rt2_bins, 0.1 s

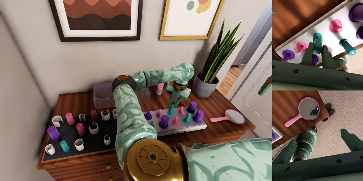R 495 -355 250, 0 0 -100, 0 -100 0, 110. L 485 95 116, 0 0 -100, -46 -89 0, 21. Base. Camera -56 275 638, 77 4 -64, 10 -99 6

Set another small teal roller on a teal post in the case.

0 128 128 128 128 128 128 0 128 128 123 128 128 128 255 128 128 128
